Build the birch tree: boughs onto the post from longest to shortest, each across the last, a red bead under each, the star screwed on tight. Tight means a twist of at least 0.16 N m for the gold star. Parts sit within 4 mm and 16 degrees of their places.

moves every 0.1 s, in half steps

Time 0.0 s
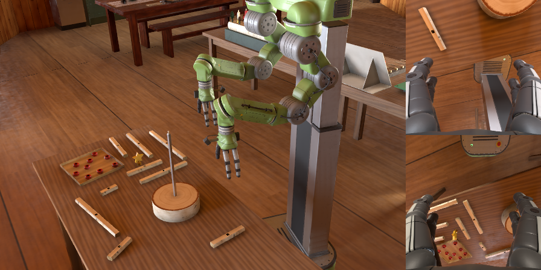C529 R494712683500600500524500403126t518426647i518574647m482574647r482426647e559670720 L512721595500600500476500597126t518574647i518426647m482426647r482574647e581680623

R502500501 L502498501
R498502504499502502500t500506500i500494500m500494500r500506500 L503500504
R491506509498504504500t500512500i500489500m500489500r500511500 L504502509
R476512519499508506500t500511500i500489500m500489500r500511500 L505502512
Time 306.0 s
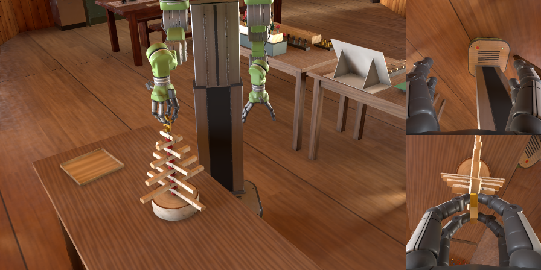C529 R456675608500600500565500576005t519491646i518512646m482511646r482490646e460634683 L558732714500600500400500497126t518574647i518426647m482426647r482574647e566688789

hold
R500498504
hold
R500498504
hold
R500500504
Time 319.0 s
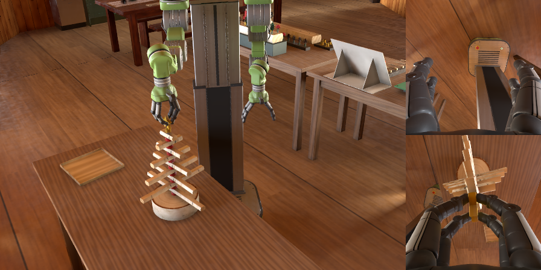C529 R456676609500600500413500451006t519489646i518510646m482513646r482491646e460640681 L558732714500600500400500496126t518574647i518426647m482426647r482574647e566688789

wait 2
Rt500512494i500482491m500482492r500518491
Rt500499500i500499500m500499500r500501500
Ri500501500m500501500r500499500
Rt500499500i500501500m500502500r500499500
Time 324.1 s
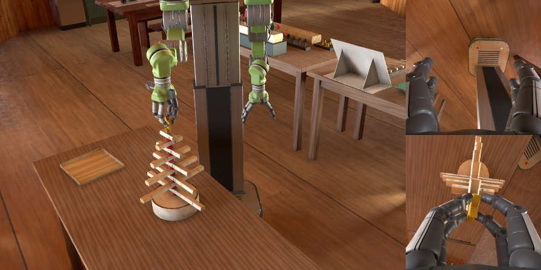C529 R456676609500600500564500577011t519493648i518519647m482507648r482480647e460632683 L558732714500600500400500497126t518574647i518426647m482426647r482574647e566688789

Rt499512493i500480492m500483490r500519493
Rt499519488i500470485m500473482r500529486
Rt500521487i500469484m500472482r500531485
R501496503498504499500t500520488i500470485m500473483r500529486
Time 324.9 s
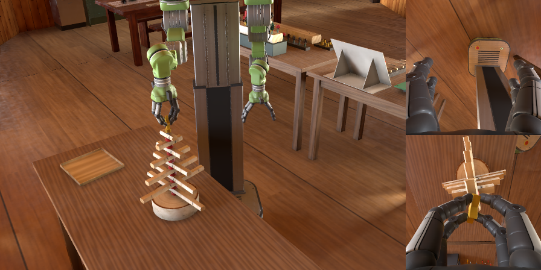C529 R456676609500600500589500545006t519494646i518516646m482506646r482484646e460634683 L558732714500600500400500496126t518574647i518426647m482426647r482574647e566688789

R500496504500606500500t500522487i500468483m500470480r500531484e499506497
R500496504500610500500i500467482m500469479e500496500
R498496504500610500500e501494498
R498494504500608500500e499498497
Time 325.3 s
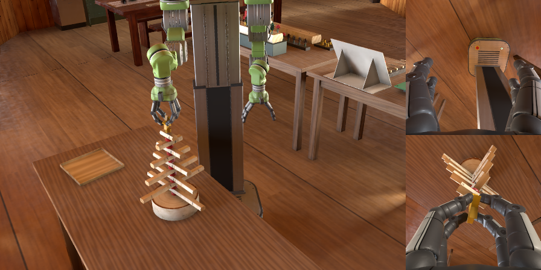C529 R456676609500600500595500470006t519494646i518516646m482506646r482484646e460635683 L558732714500600500400500496126t518574647i518426647m482426647r482574647e566688789

R498494504500608500500e499498497
R498494504500610500500e501496498
R498494504500610500500e501496498
R498494504500608500500e499496497
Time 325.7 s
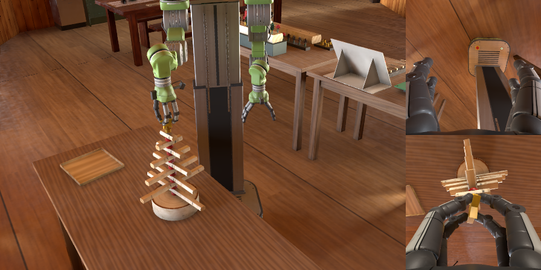C529 R456676608500600500547500412006t519494646i518516646m482506646r482484646e460635683 L558732714500600500400500496126t518574647i518426647m482426647r482574647e566688789

R497494505500610500500e499498497
R497494505500610500500e499498497
R497494505500608500500e499500497
R497494505500608500500
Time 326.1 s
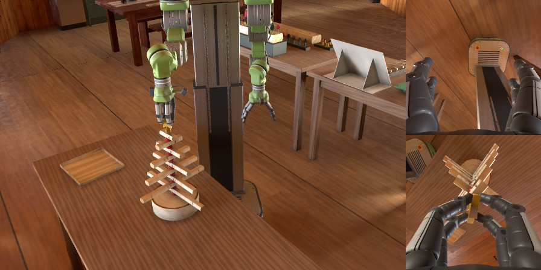C529 R456676608500600500472500404006t519494646i518516646m482506646r482484646e460635683 L558732714500600500400500497126t518574647i518426647m482426647r482574647e566688789

R499494506500608500500
R499496506500604500500
R500496504500586500500
R500494504500564500500
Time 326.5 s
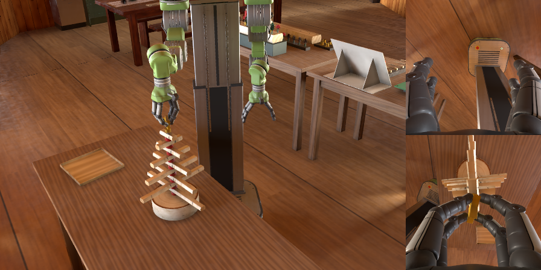C529 R456676608501600500418500443006t519494646i518516646m482506646r482484646e460639681 L558732714500600500400500497126t518574647i518426647m482426647r482574647e566688789

R499494506500534500500
R499494506500512500500
hold
hold
Rt499517491i500475488m500476486r500524489
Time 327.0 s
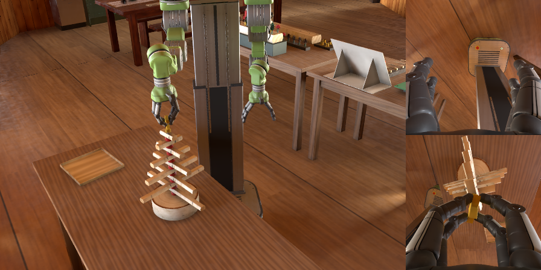C529 R456676608501600500413500451007t519493646i518516646m482507646r482483646e460640681 L558732714500600500400500496126t518574647i518426647m482426647r482574647e566688789

Rt500506497i500491497m500491496r500509497
Rt500499500i500501500m500501500r500499500
Rt500499500i500501500m500501500r500499500
Rt500499500i500501500m500501500r500499500
Rt500498500i500501500m500501500r500498500
Rt500493500i500505500m500507500r500495500
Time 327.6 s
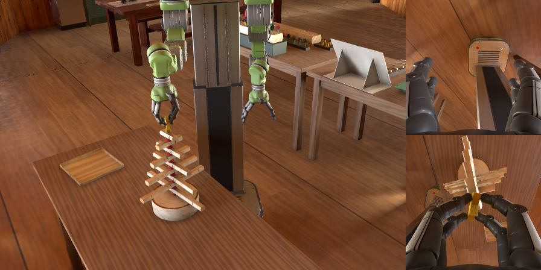C529 R456676609500600500413500451012t519491647i518519647m482509647r482481646e460640681 L558732714500600500400500497126t518574647i518426647m482426647r482574647e566688789

R501498503t499489500i500507500m500510500r500492500
Rt499491500i500505500r500495500
Ri500501500r500499500
R501496503t500499500i500497500r500502500
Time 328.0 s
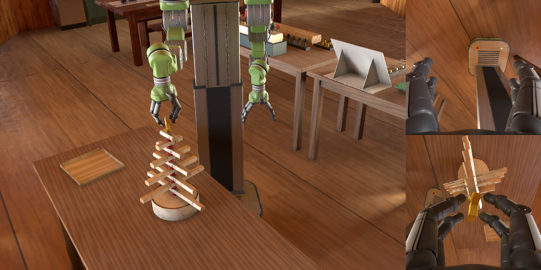C529 R456676609500600500413500451028t518481647i518524647m482518647r482475646e460640681 L558732714500600500400500497126t518574647i518426647m482426647r482574647e566688789

R500478504i500496500m500501500r500504500
R500464504499496502500i500496500r500504500
R501470503500476500500r500504500
R501488503500450500500
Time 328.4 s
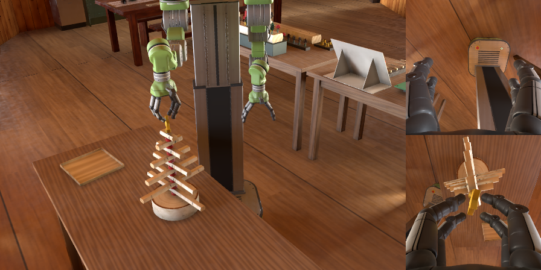C529 R456671609500600500416500445024t518481647i518520647m482519647r482479646e460635681 L558732714500600500400500496126t518574647i518426647m482426647r482574647e566688789

R499496502500420500500e500476504 Le499502497
R501498503500398500500
R501498503500388500500
R500500504500386500500
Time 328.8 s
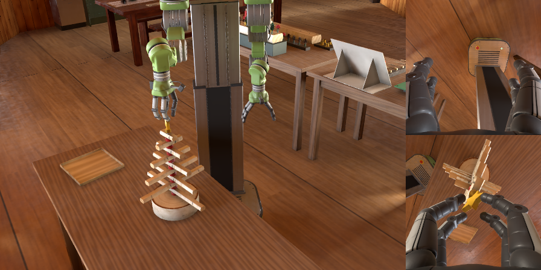C529 R456671609500600500468500405023t518481647i518520647m482519647r482481646e460631682 L558732714500600500400500497126t518574647i518426647m482426647r482574647e566688789

R500498504500386500500
R501498503500386500500
R501498503500386500500e500492500
R501498503500386500500e499502497 Le500496500
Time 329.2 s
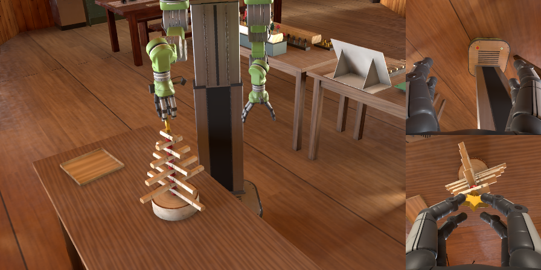C529 R456671609500600500547500412023t518481647i518520647m482519647r482481646e460628683 L558732714500600500400500497126t518574647i518426647m482426647r482574647e566688789

R499498502500386500500e499508497
R499498502500386500500
R500500504500386500500e500500500
R501496503500384500500e500500500
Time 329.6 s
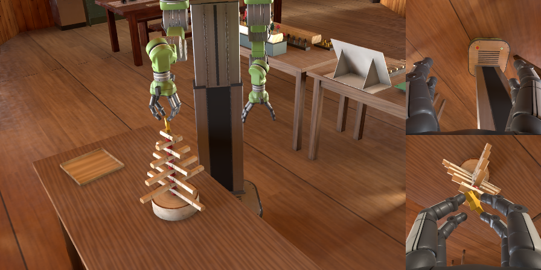C529 R456671609500600500597500474023t518481647i518520647m482519647r482481646e460628683 L558732714500600500400500496126t518574647i518426647m482426647r482574647e566688789

R501498503500386500500e499502497
R501498503500386500500e499500497
R501500503500386500500e499502497
R501498503500384500500e500500500
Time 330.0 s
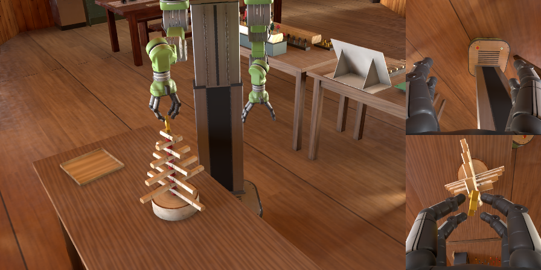C529 R456671609500600500585500553023t518481647i518520647m482519647r482481646e460628683 L558732714500600500400500497126t518574647i518426647m482426647r482574647e566688789

R501498503500386500500e500500500
R500498504500386500500e500500500
R500498504500384500500e498502499
R501498503500384500500e498500499
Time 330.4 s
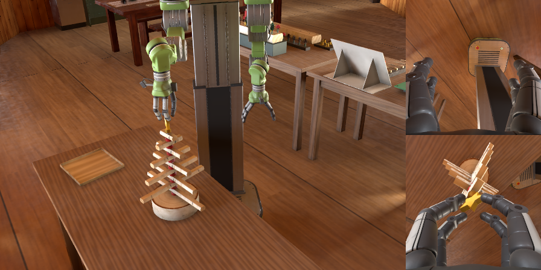C529 R456671609500600500519500598023t518481647i518520647m482519647r482481646e460628683 L558732714500600500400500496126t518574647i518426647m482426647r482574647e566688789

R501498503500386500500e499502497
R501498503500386500500
R501498503498386499500e500498500
R501498503498386499500e498502499 Le500496500
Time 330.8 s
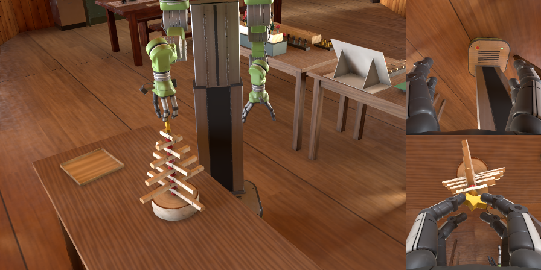C529 R456671609500600500441500581023t518481647i518520647m482519647r482481646e460627683 L558732714500600500400500497126t518574647i518426647m482426647r482574647e566688789

R498498504500386500500e499506497
R498498504500386500500
R501500503500386500500e501498498
R501498503500390500500
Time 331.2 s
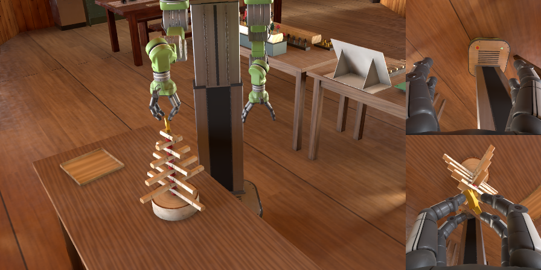C529 R456671609500600500401500513023t518481647i518520647m482519647r482481646e460627683 L558732714500600500400500496126t518574647i518426647m482426647r482574647e566688789

R501498503500410500500e501496498
R501498503500434500500
R501512503500464500500
R501522503
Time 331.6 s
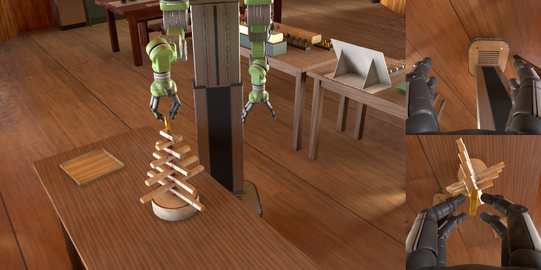C529 R456671609500600500407500464023t518481647i518520647m482519647r482481646e460627684 L558732714500600500400500497126t518574647i518426647m482426647r482574647e566688789

R500526504
R500518504
R501510503
hold
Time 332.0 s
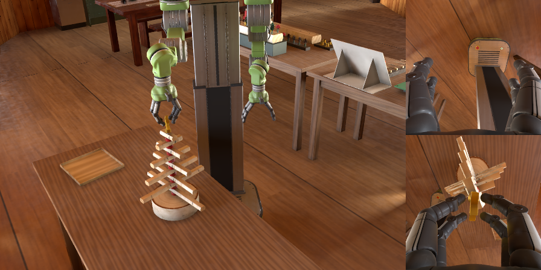C529 R456676609500600500407500464023t518481647i518520647m482519647r482481646e460630684 L558732714500600500400500497126t518574647i518426647m482426647r482574647e566688789

hold
hold
Rt500505500i500495500m500495500r500504500
hold
Rt500505500i500495500m500495500r500504500
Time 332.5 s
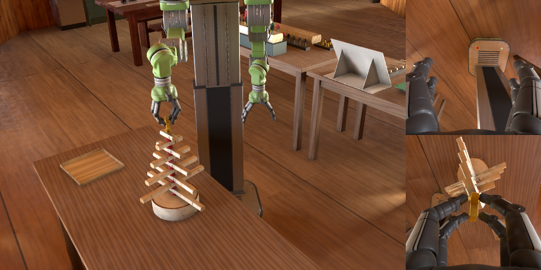C529 R456676609500600500407500464015t518485647i518516647m482515647r482484646e460630684 L558732714500600500400500497126t518574647i518426647m482426647r482574647e566688789

Rt500505500i500495500m500495500r500504500
Rt500505500i500499500m500495500r500504500
Rt500505500m500495500r500499500
Rt500505500i500501499m500495500r500499500
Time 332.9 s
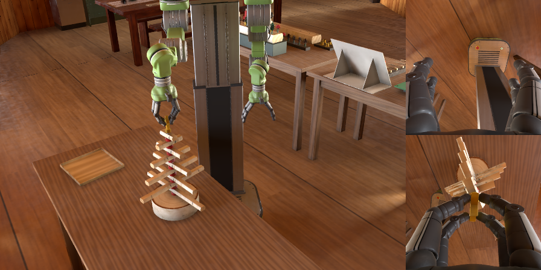C529 R456676609500600500407500464010t518490647i518516647m482511647r482485647e460630684 L558732714500600500400500496126t518574647i518426647m482426647r482574647e566688789

Rt500504498i500491497m500493497r500508497
Rt500513493i500477490m500480489r500521491
Rt500520488i500465482m500469481r500532483
R500498504500512500500t500523486i500464479m500467479r500534480
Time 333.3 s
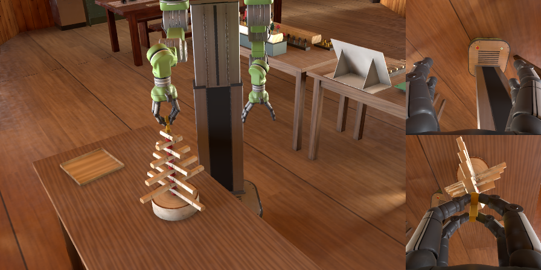C529 R456676609500600500407500464006t519491646i518513646m482509646r482487646e460630684 L558732714500600500400500497126t518574647i518426647m482426647r482574647e566688789

R500498504500536500500i500466480r500533481
R501498503500566500500
R500496504500592500500t500522487
R500496504500608500500
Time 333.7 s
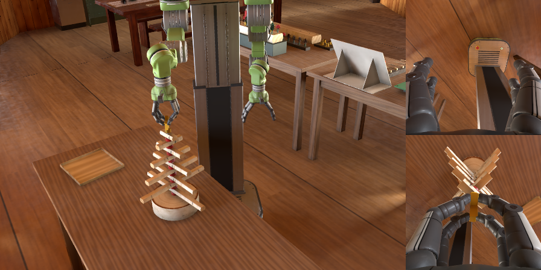C529 R456676609500600501401500515006t519491646i518513646m482509646r482487646e460633683 L558732714500600500400500496126t518574647i518426647m482426647r482574647e566688789

R498498504500614500500e500512496
R498496504499616502500
R498496504499616502500e501502498
R498496504500614500500e500498500
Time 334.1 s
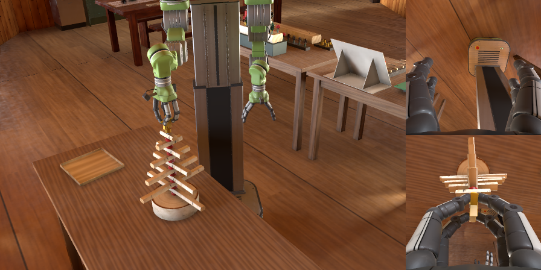C529 R456676608500600500443500582006t519491646i518513646m482509646r482487646e460635683 L558732714500600500400500496126t518574647i518426647m482426647r482574647e566688789

R498496504500614500500e498496499
R497496505500616500500e499500497
R497496505500616500500e501500498
R497496505500616500500e501498498
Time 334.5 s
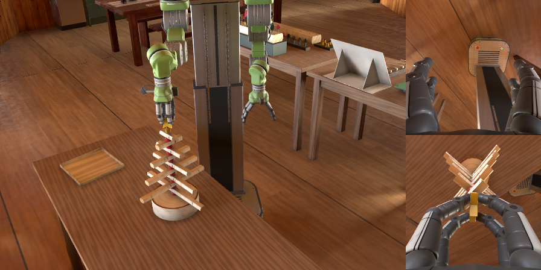C529 R456676608500600500522500598006t519491646i518512646m482509646r482487646e460635683 L558732714500600500400500496126t518574647i518426647m482426647r482574647e566688789

R499496506500614500500e501498498
R499496506500614500500e501496498
R500496504500616500500e502496496
R500498504502614501500e500498496
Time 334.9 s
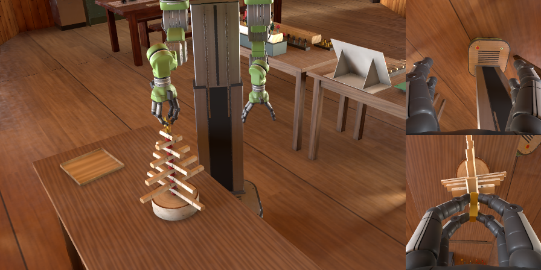C529 R456676608500600500586500551006t519491646i518513646m482509646r482487646e460635683 L558732714500600500400500497126t518574647i518426647m482426647r482574647e566688789

R500496504502614501500e500498496
R499496506500616500500e499498497
R499496506500614500500e501500498
R501496507500614500500e499498497
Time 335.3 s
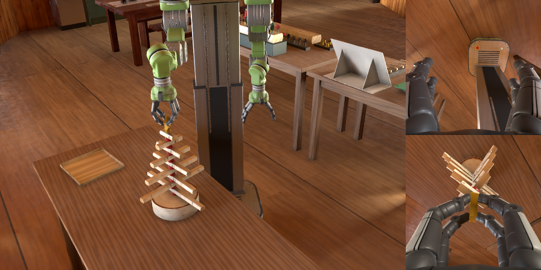C529 R456676608500600500596500472006t519491646i518513646m482509646r482488646e460635683 L558732714500600500400500497126t518574647i518426647m482426647r482574647e566688789

R502496505500614500500e500498496
R502496505500616500500e501494498
R502496505500616500500e499496497
R502496505500614500500e500498496
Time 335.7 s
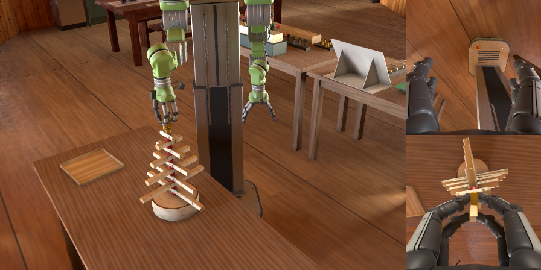C529 R456676608500600500545500411006t519491646i518513646m482509646r482488646e460635683 L558732714500600500400500497126t518574647i518426647m482426647r482574647e566688789

R502496505500614500500e500500496
R502496505500614500500e499498497
R502496505500614500500
R502496505500614500500
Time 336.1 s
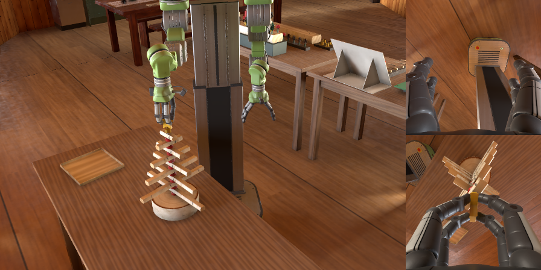C529 R456676608500600500466500406006t519491646i518513646m482509646r482488646e460636683 L558732714500600500400500497126t518574647i518426647m482426647r482574647e566688789

R502496505500614500500
R503496504498600499500e498512495
R503496504498578499500
R502496505500550500500
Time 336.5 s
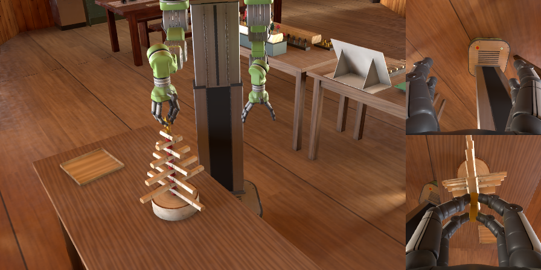C529 R456676609500600500416500446006t519491646i518513646m482509646r482488646e460639682 L558732714500600500400500497126t518574647i518426647m482426647r482574647e566688789

R501496503500524500500
hold
Ri500468481
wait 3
R501494503
hold
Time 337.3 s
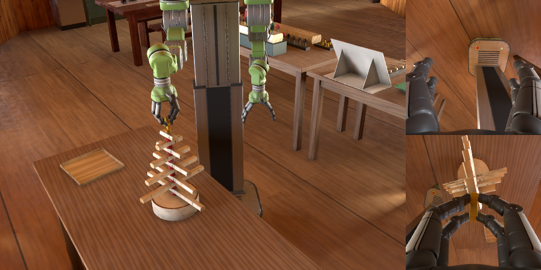C529 R456676609500600500413500451006t519491646i518513646m482509646r482487646e460639681 L558732714500600500400500496126t518574647i518426647m482426647r482574647e566688789

hold
Rt500512494i500482492m500482491r500517492
R501492503t500501500i500499500m500499500r500501500
Rt500499500i500501500m500501500r500499500
Rt500499500i500501500m500501500r500499500
Rt500499499i500501499m500501499r500499499
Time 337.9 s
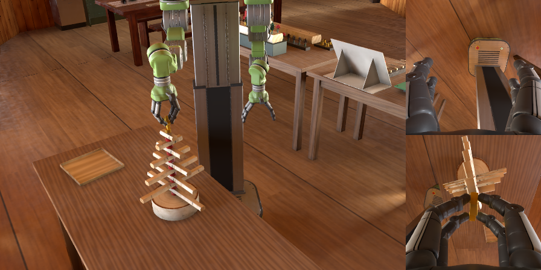C529 R456675608500600500413500451011t519488647i518515647m482512647r482485647e460639681 L558732714500600500400500496126t518574647i518426647m482426647r482574647e566688789

Rt500498499i500502499m500502499r500498499
Rt500492500i500506500m500508500r500494500
hold
Ri500503501r500497501
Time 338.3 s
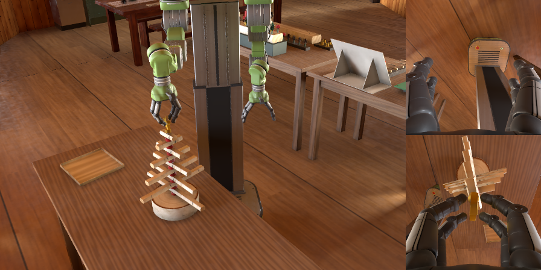C529 R456675608500600500413500451023t519481646i518520647m482518647r482480646e460639681 L558732714500600500400500496126t518574647i518426647m482426647r482574647e566688789

hold
R501488503i500499500r500501500
R501470503
R501464503500488500500
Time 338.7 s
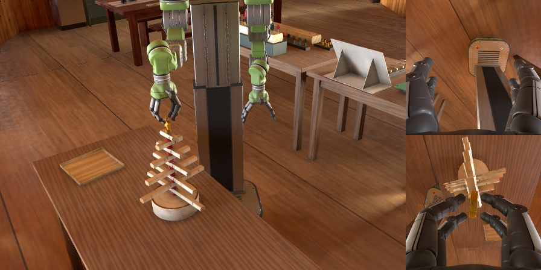C529 R456672608500600500413500450023t519480646i518520647m482520647r482480646e460637681 L558732714500600500400500496126t518574647i518426647m482426647r482574647e566688789

R500478504500464500500
R500494504500434500500
R501500503500408500500
R501498503500392500500
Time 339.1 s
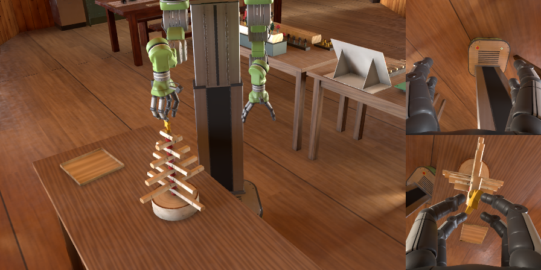C529 R456671609500600500449500414023t519480646i518520647m482520647r482480646e460633682 L558732714500600500400500496126t518574647i518426647m482426647r482574647e566688789

R501498503500388500500
R500498504500386500500e501470507 Le499502497
R501498503500386500500
R501496503498384499500e500492500
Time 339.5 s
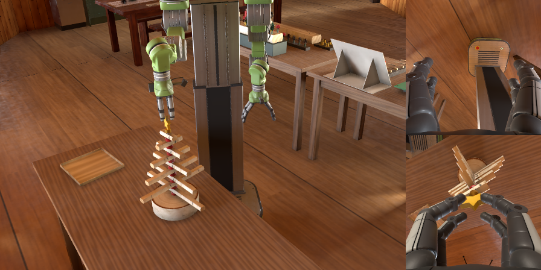C529 R456670609500600500528500404023t519480646i518520647m482520647r482480646e460627683 L558732714500600500400500497126t518574647i518426647m482426647r482574647e566688789

R501498503500386500500e499504497 Le500498500
R498498504500386500500
R499498502500386500500e501498498
R498500504500386500500e499506497
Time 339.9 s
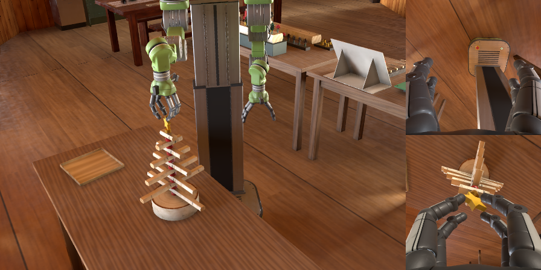C529 R456671609500600500589500455023t519480646i518520647m482520647r482480646e460627683 L558732714500600500400500496126t518574647i518426647m482426647r482574647e566688789

R501498503500386500500e501506498
R501496503500384500500
R501498503500384500500e501498498
R501498503500386500500e501504498 Le500496500
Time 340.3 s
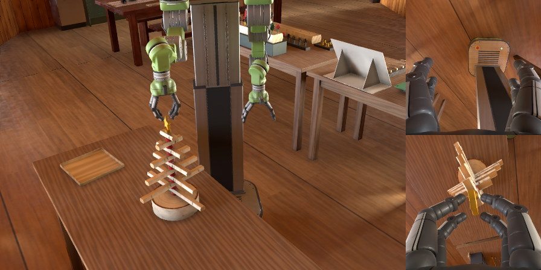C529 R456670609500600500594500535023t519480646i518520647m482520647r482480646e460627683 L558732714500600500400500497126t518574647i518426647m482426647r482574647e566688789

R501500503500386500500e501508498
R501498503500384500500
R500500504500386500500e500500500
R501496503498386499500e500504500
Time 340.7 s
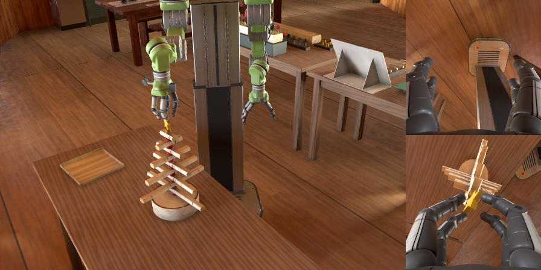C529 R456670609500600500539500592023t519480646i518520647m482520647r482480646e460627683 L558732714500600500400500496126t518574647i518426647m482426647r482574647e566688789

R501500503498386499500e499506497
R501498503500384500500e501500498
R500498504500384500500e501500498
R501498503500386500500e499500497
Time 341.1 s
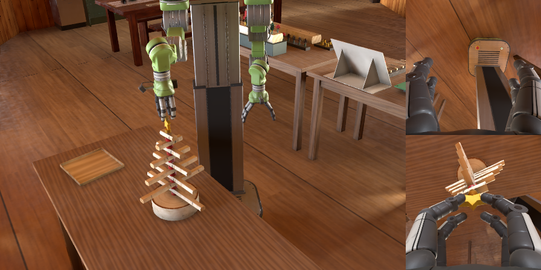C529 R456670609500600500459500591023t519480646i518520647m482520647r482480646e460628683 L558732714500600500400500496126t518574647i518426647m482426647r482574647e566688789

R501498503500386500500e499500497
R501498503500386500500e500500500
R500498504498384499500e500500500
R500500504498386499500e500500500
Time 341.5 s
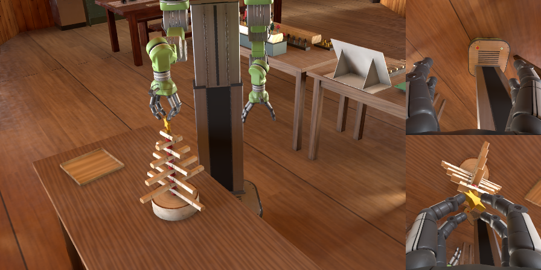C529 R456670609500600500405500532023t519480646i518520647m482520647r482480646e460628683 L558732714500600500400500496126t518574647i518426647m482426647r482574647e566688789

R498498504500388500500
R499498502500400500500e501488498
R501498503500420500500e499498497
R501508503500448500500
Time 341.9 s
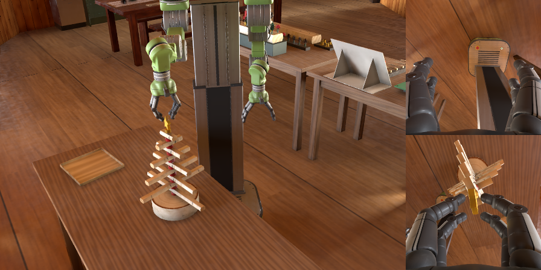C529 R456671609500600500405500469023t519480646i518520647m482520647r482480646e460626683 L558732714500600500400500497126t518574647i518426647m482426647r482574647e566688789

R501518503
R501526503
R501522503500500500500
R501514503
